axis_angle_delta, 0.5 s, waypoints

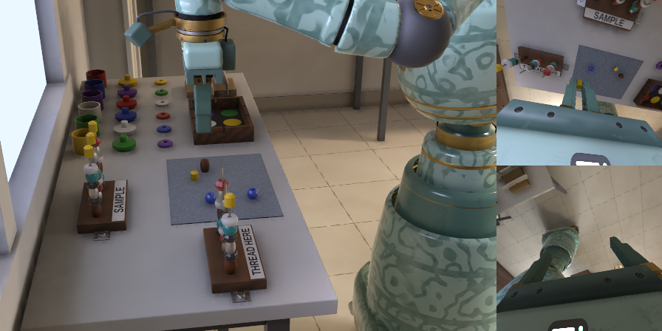R 334 -307 276, 0 0 -100, 0 -100 0, 110. L 546 453 159, 1 0 -100, 12 -99 0, 12. Camera 501 1329 520, -2 -90 -44, -100 2 -1

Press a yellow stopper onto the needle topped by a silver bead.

right position: 0.0 0.0 0.0; rotation: -0.90 -0.43 0.04 0.1
left position: -2.8 10.6 -0.9; rotation: -0.10 0.44 0.89 0.1; gripper: 0.0
